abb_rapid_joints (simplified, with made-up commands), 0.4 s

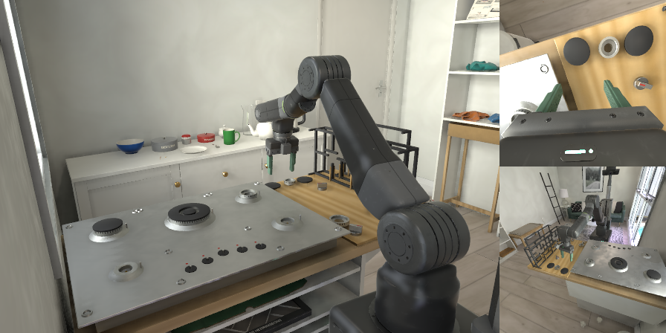R joints 1 57 46 -1 69 4, 763 -84 101, 13 -2 -99, -9 -100 1, 76. Torso joints 459. Base. Camera -372 528 519, 88 -38 -30, -40 -91 -4
MoveAbsJ [1.3,57.2,46.1,-0.9,69.1,3.9], v10, fine, tool0;
g_MoveTo 75.9;
Set_torso [459.3];
Set_base [0.0,0.0,0.0];

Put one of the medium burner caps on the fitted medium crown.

MoveAbsJ [7.1,63.5,34.6,-5.0,70.5,21.5], v300, fine, tool0;
Set_base [-0.1,-0.1,0.0];
